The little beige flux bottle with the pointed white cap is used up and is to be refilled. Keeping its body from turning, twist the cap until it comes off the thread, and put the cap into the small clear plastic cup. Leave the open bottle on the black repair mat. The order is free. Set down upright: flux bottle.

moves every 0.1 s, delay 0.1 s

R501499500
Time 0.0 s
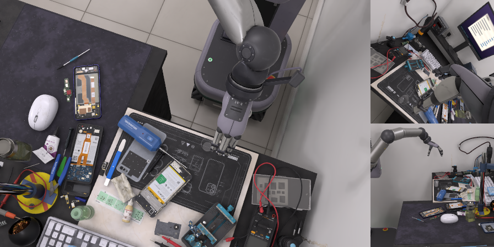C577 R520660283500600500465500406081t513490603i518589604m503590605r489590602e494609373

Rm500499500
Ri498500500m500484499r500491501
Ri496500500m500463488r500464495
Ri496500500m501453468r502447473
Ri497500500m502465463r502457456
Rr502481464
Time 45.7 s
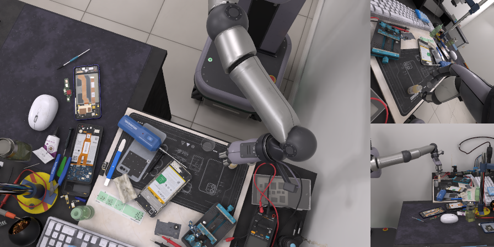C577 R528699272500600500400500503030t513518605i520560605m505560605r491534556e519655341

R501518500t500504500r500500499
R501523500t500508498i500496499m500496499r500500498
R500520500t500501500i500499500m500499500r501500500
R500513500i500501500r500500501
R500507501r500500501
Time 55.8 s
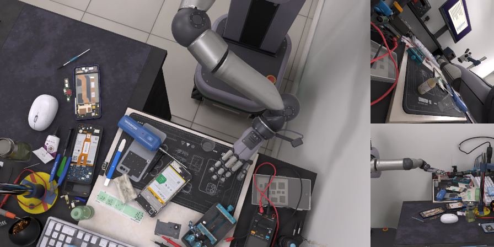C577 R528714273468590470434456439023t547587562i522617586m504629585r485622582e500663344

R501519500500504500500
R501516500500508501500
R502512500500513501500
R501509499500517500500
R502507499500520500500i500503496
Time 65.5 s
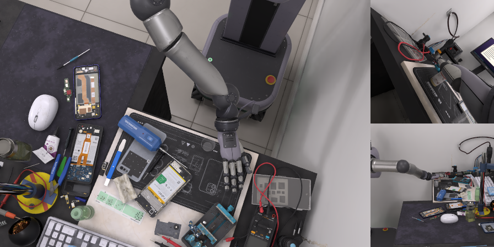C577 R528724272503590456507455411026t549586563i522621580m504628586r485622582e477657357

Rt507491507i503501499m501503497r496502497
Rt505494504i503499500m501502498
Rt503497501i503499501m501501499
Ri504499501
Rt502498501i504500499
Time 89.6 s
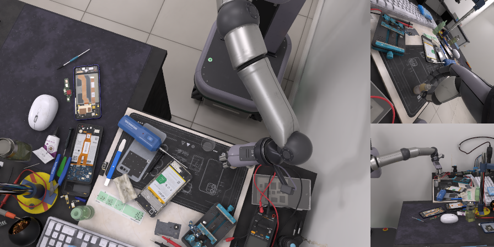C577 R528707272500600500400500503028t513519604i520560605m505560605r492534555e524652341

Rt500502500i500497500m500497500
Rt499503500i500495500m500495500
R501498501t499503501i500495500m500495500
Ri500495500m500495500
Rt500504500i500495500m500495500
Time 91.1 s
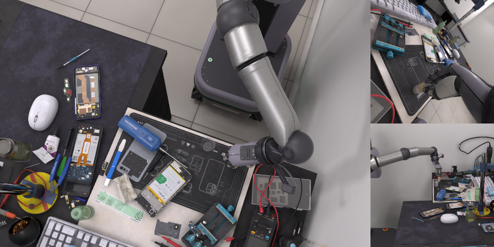C577 R529706272500600500400500503005t513530604i520548606m505547605r492534553e524651341

R500502501500494500500r500500498
R500503501500488500500r500500498
R500503501500483500500
R500504500500478500500r500500498
R500504500500475500500
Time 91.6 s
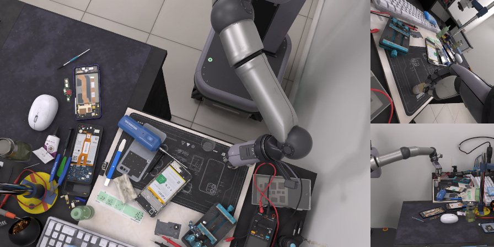C577 R529707272500600500400500490004t513530605i521547605m505546605r492534550e521649342

R500504501500472500500
R501504501500470500500r500501498
R500504501501466500500
R500504500501462500500
R500504500501456500500
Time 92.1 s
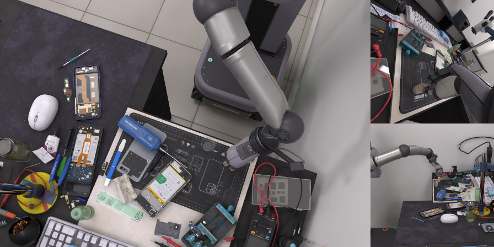C577 R529707272499600499411499454004t513529605i521547605m505546605r492535547e511642344

R500504501501450499500
R500504501501445499500
R500504501500441500500
R500504501500441500500
R500504501500443500500m500496498r500501499
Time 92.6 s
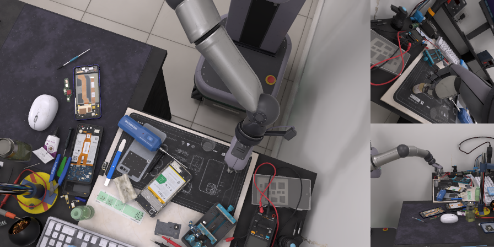C577 R529707272500600500459500409004t514529605i521547605m505546605r492535547e497637350

R499504500500448500500
R499504500500454500500
R499504500499468500500
hold
R500504500500492500500
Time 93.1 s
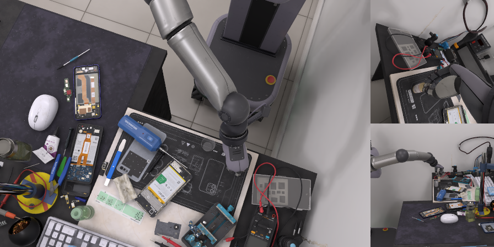C577 R529707272500600500516500401004t514530605i521547605m506546605r492536546e484641355

hold
Rt498513495
hold
hold
R500502500
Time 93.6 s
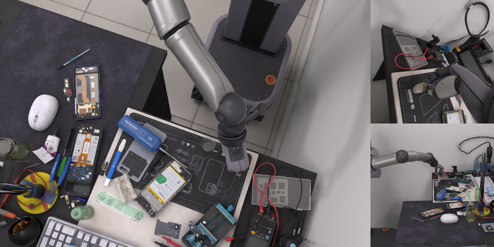C577 R529707272500600499523499403004t514530604i521547605m506546605r492536546e483642355

R500500500t499510497i498495498m499497499
Rt500503499i499498499m500499499
R500500500t500499500i500501500m500501500
Rt500498500i500502500m501502500
Rt500497500i500503500m500503500
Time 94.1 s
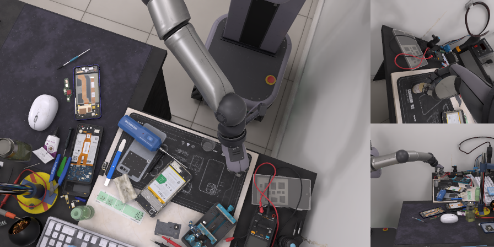C577 R528707272500600500523500403007t514528605i521549606m505547605r492536546e483642355

Rt500496500i500504500m500504500
Rt499490500i500510500m500511500r500499504
Rt499493500r500499505
Rr500500505
Rr500499505
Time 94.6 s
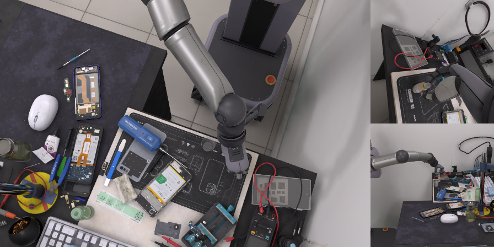C577 R528707272500600500523500403026t513519605i521559605m506558605r492535550e483642355

hold
Ri499500500r500499503
R501499501500503500500
R501499501500518500500
R501499501500537500500
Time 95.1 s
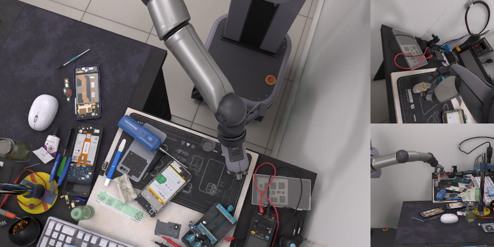C577 R528707272500600500521500402028t513519605i520560605m506560605r492534555e483642355

R501499501500554500500e533481487
R501499500499565501500
R501498499499570501500
R501498499498572501500
R501498500498571501500
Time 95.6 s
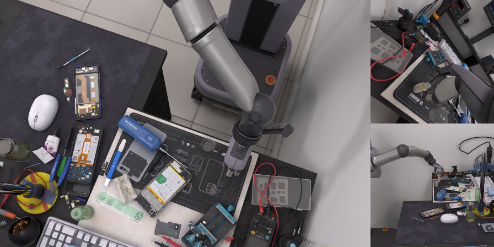C577 R528707272500600501451501413028t513519605i520560605m506560605r492534555e495636351

R502499501499568501500
R502499502499561501500
R502499502500554500500
R502499502500545500500
R501499501500538500500
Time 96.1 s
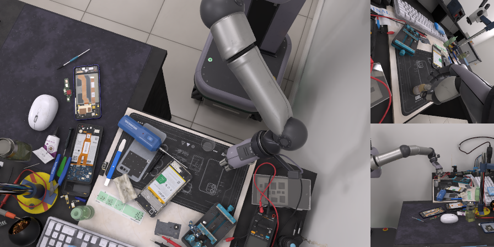C577 R528707272500600500402500479028t513519605i520560605m506560605r492534555e515644343

R501499501500527501500
hold
hold
hold
hold
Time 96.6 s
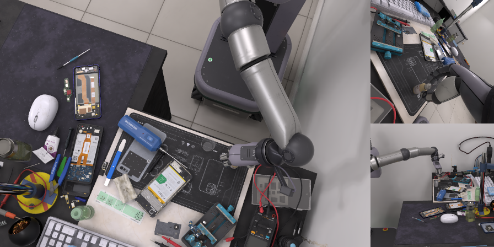C577 R529707272500600500400500508028t513519605i520560605m506560605r492534555e527653341

hold
R502499501t500501500i500499500m499499500
R502498501t500505500i500495500m499496500
Rt500506500i500495500
Rt500505500i500494500m500496500
R501498501t500505500i500494500m500496500
Rt500505500i500494500m500496500
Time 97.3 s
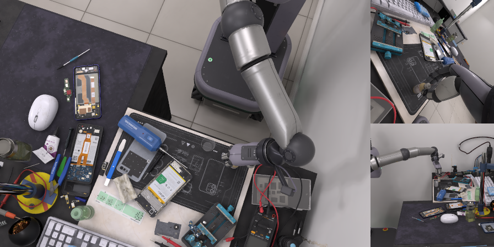C577 R529706272499600500400499508018t513524605i520554606m505556605r492534555e527653341

Rt500505500i500494500m500496500
Rt500505500i500494500m500496500
Rt500505500i500494500m500496501
Rt500500499i500499499m500495500
Rt500504499i499496499m500499500
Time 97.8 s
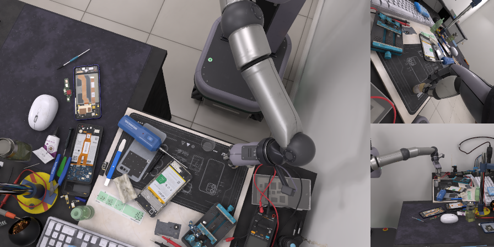C577 R529706272499600500400499508007t513529605i520547607m505550606r492534555e527653341

Rt501510497i499494498m500498498r500500499
Rt501513496i499493498m500498498r500500497
Rm500497498
R500501501500497500500m500495498
R500502501500494500500r500500498
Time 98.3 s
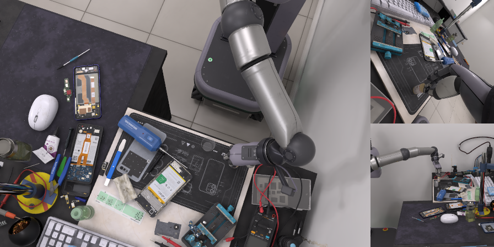C577 R529706272499600500400499508004t512531604i521546606m505550605r492534553e527653341

R500503500500488500500r500500498
R500504500500483499500
R500504501500478499500t502511497i498494498m500493497r500500498
R500504501500475499500t502512496i498493497r500500498
R501504501500472500500t502513496m500493497
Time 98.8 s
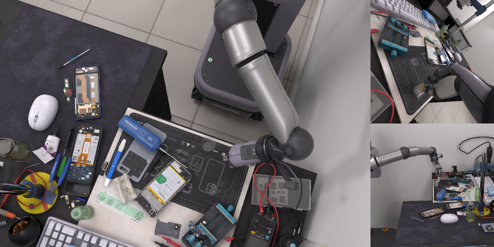C577 R529707272500600500400500493003t513531604i521545606m505550605r492534550e521648342

R501504501500469500500r500501498
R500504501500465500500
R499503501501460500500
R499504501501453500500
R499504500501447500500t500514495m500495498r500501499
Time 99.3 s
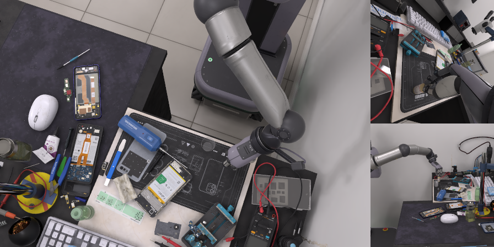C577 R529707272500600499409499458003t514531605i521544605m505549604r492535548e511640345

R500504501501440500500
R500504501501436500500
R500504501500436500500
R500504501500439500500
R499504500500444500500
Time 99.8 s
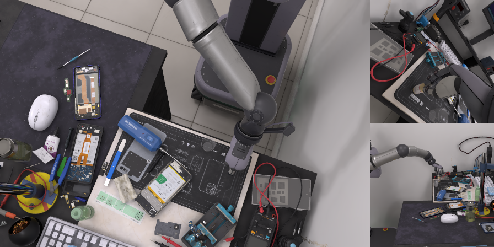C577 R529707272500600500468500405003t514531605i521544605m505549604r492536547e494636351

R499503500499452500500
R498503499499466500500
hold
hold
hold
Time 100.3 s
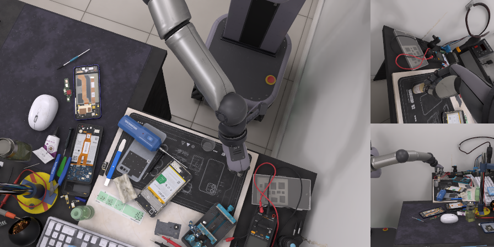C577 R529707272500600499526499403003t513531605i521544605m505549605r492536547e483642355

hold
hold
R500501500
R500499500
R500496500
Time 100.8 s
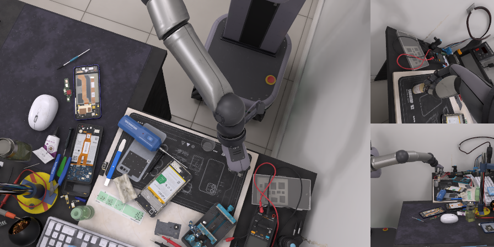C577 R529707272500600499528499404003t513531605i521544605m505549605r492536547e483642355

R500493500
R500490500t501511496i498496498
R501487500t501509497i498497499
R501490500
Ri499496499
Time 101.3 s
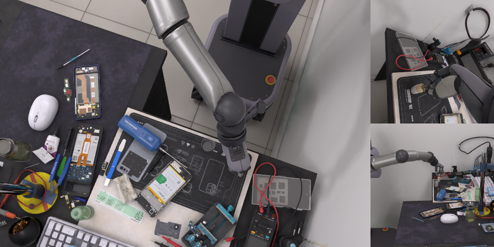C577 R529704272500600500528500404004t513531604i520545605m505550605r492536547e483641356

hold
hold
hold
R493497506500503500500
R484496513500506500500
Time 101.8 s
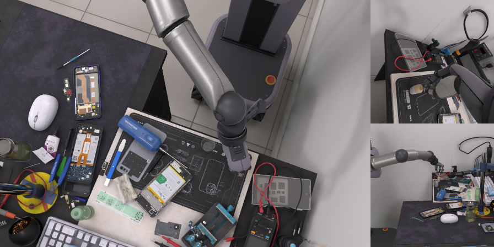C577 R529703272500600500528500404004t513531604i521545606m505550605r492536547e483641356

R472496522500510500500
R465498528500513500500
R462503530500514500500
R464508529500513500500
R472513522500509500500
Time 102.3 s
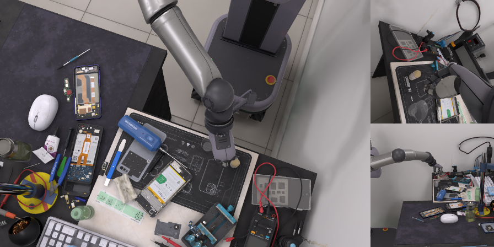C577 R519702279500600499516499401004t513531604i521545606m505550605r492536547e476637363

R481514515
R491513508
R496511504501501500500
hold
hold
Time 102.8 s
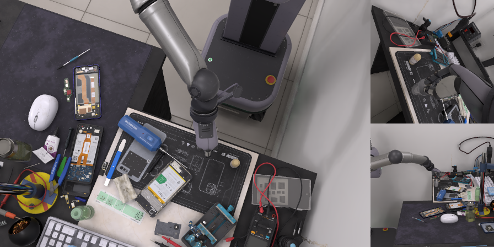C577 R511707285500600499508499400004t513531604i521545606m505550605r492536547e471637368

hold
hold
Rt502507498i499497499m500495498
Rt501502499i500499499m500498499
Rt500499500i500501500m500501500
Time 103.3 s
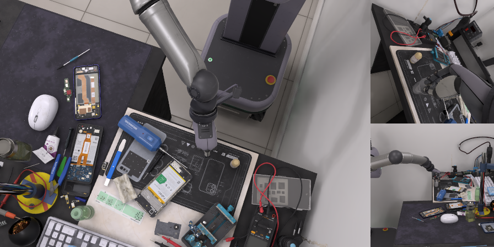C577 R511708285500600500508500400004t513531605i521545606m505550605r492536547e471638368

Rt499498500i500502500m500502500
Rt500497500i500503500m500504500
Rt500496500i500504500m500504500
Rt500494500i499508500m500507500r500499504
Rt500494500
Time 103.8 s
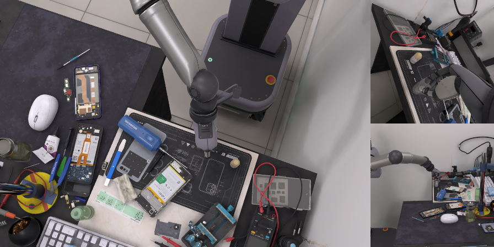C577 R511708285500600500508500400012t513527605i521549606m505554605r492536547e471638368

Rt500495500i500505500r500500505
Rt500495500i500504500m500499500r500499505
R501499500i500503500m500497500
R501493500t500499500i500501500r500499503
R501484500t500496500i500505500m500504500
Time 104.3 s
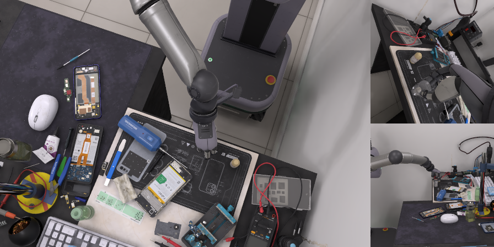C577 R511708285500600500508500400022t513521604i520555605m505557605r492534554e471638368

R501469500t500492500i500510500m500510500
R501456501t500497500i500504500m500504500
R501445501t500491500i500509500m500509500
R501442501t500492500i500508500m500508500
R502455501m500507500
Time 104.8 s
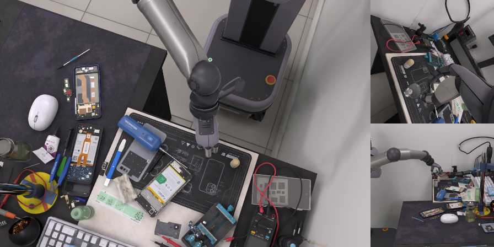C577 R511694285500600500508500400040t513513604i520565606m506566605r492534555e471633371

R502473501
hold
hold
hold
R501499500
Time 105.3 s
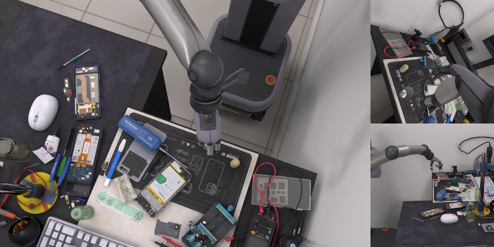C577 R511686285500600500508500400050t513508604i520571605m506570605r492534555e472630373

hold
hold
hold
hold
hold
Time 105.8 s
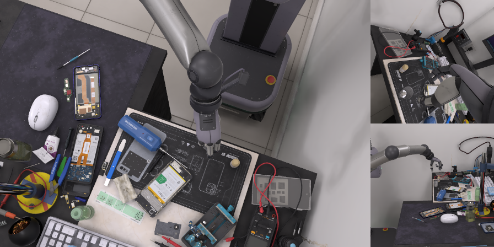C577 R511686285500600500508500400050t513508604i520571605m506570605r492534555e472630373

hold
hold
hold
hold
hold
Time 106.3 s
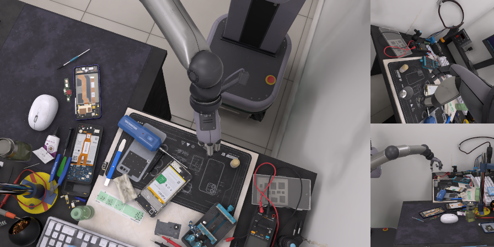C577 R511686285500600500508500400050t513508604i520571605m506570605r492534555e472630373

done
